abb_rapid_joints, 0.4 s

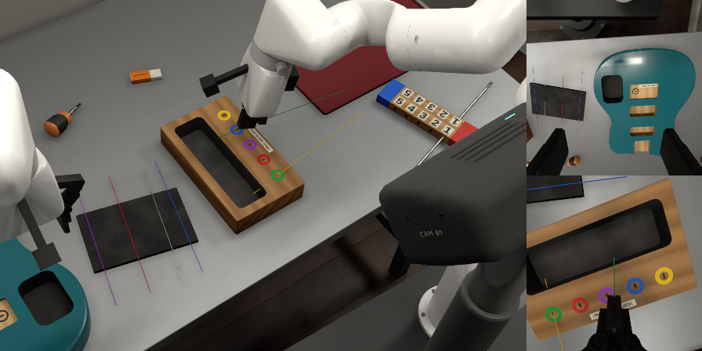R joints 48 -5 -28 125 9 53 -59, 493 -149 111, 6 19 -98, 96 -29 0, 0. L joints 58 -45 -28 119 -20 101 -147, 338 299 288, 0 0 -100, 0 100 0, 89. Camera -248 387 1164, 47 -37 -80, -54 -84 7
T_ROB_R: MoveAbsJ [48.0,-5.1,-28.4,125.2,8.6,52.6,-58.5], vmax, fine, tool0;
T_ROB_R: g_MoveTo 0.0;
T_ROB_L: MoveAbsJ [57.6,-44.9,-28.5,119.4,-20.0,101.1,-147.4], vmax, fine, tool0;
T_ROB_L: g_MoveTo 89.0;

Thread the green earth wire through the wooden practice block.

T_ROB_R: MoveAbsJ [45.6,-5.1,-31.6,125.2,5.5,57.9,-80.6], vmax, fine, tool0;
